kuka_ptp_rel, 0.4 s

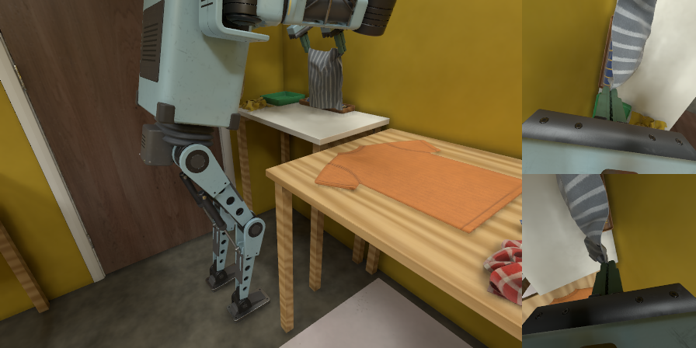R joints 97 27 -69 103 60 -99 -22, 543 -104 1073, 43 0 -90, 90 -1 43, 2. L joints 100 27 -73 101 63 -96 -22, 548 100 1075, 41 0 -91, -91 2 -41, 2. Torso joints 475. Base. Camera -351 -909 1127, 46 77 -44, 84 -54 -6

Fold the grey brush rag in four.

R: PTP_REL {A1 -1.32, A2 4.35, A3 0.66, A4 1.29, A5 0.26, A6 1.61, A7 -2.71}
R: GRIP(2.9)
L: PTP_REL {A1 -0.13, A2 -3.45, A3 -1.13, A4 -2.73, A5 -1.00, A6 0.55, A7 0.96}
L: GRIP(2.7)
SET_torso({t1 1.0})
